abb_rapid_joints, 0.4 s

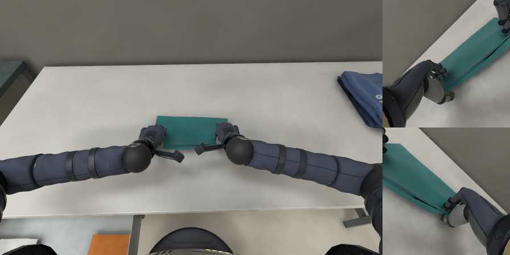R joints 42 40 -78 118 4 -77 78, 482 -105 822, 17 0 -99, 98 6 17, 7, tips 16 31 125, 21 52 126, 4 53 126, -13 48 121, -28 49 109. L joints 46 43 -84 123 2 -77 82, 465 112 832, 21 0 -98, -97 9 -20, 47, tips 15 -16 125, 21 -78 125, 4 -78 125, -13 -78 122, -27 -80 109. Torso joints 707. Base. Head 0 54. Camera 122 1 1409, 59 0 -81, 0 -100 0
T_ROB_R: MoveAbsJ [42.5,39.8,-78.0,118.3,4.0,-76.5,77.5], vmax, fine, tool0;
T_ROB_R: g_MoveTo 6.5;
T_ROB_R: Set_thumb [16.1,31.1,124.8];
T_ROB_R: Set_index [21.3,52.5,126.2];
T_ROB_R: Set_middle [3.8,52.7,125.8];
T_ROB_R: Set_ring [-12.8,47.9,121.4];
T_ROB_R: Set_little [-27.9,49.3,108.8];
T_ROB_L: MoveAbsJ [46.2,43.2,-84.4,123.3,1.6,-76.9,81.7], vmax, fine, tool0;
T_ROB_L: g_MoveTo 47.0;
T_ROB_L: Set_thumb [15.4,-15.9,124.6];
T_ROB_L: Set_index [21.4,-78.0,125.3];
T_ROB_L: Set_middle [3.9,-77.9,125.3];
T_ROB_L: Set_ring [-12.7,-77.9,122.1];
T_ROB_L: Set_little [-27.3,-80.3,109.1];
Set_torso [706.8];
Set_base [0.0,0.0,0.0];
Set_head [0.0,54.1];

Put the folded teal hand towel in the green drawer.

T_ROB_R: MoveAbsJ [42.3,39.8,-78.2,117.8,4.1,-76.2,77.5], vmax, fine, tool0;
T_ROB_R: g_MoveTo 0.0;
T_ROB_R: Set_thumb [15.8,44.2,121.3];
T_ROB_R: Set_index [20.4,44.1,123.2];
T_ROB_R: Set_middle [4.3,48.5,124.1];
T_ROB_R: Set_ring [-12.7,47.3,121.1];
T_ROB_R: Set_little [-27.7,49.2,108.7];
T_ROB_L: MoveAbsJ [45.4,42.9,-84.6,122.0,0.6,-75.9,82.0], vmax, fine, tool0;
T_ROB_L: g_MoveTo 47.2;
T_ROB_L: Set_thumb [15.3,-16.1,124.6];
T_ROB_L: Set_index [21.3,-78.5,125.4];
T_ROB_L: Set_middle [4.0,-78.3,125.2];
T_ROB_L: Set_ring [-12.7,-78.0,122.1];
T_ROB_L: Set_little [-27.6,-79.5,109.5];
Set_head [0.0,54.0];
